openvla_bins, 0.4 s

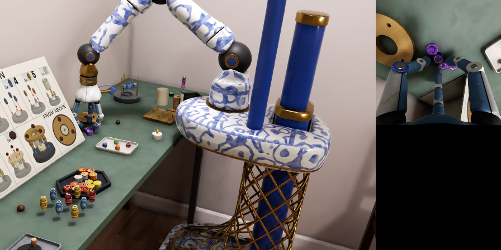R -359 -7 1463, -10 92 38, 4 39 -92, 37, tips 0 -27 147, 23 13 146, -23 13 146. Base. Camera 1405, 10 -92 -39

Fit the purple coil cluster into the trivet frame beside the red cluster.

127 135 131 128 129 128 66 128 128 128 128 128 128 128 128 128 128 128 128
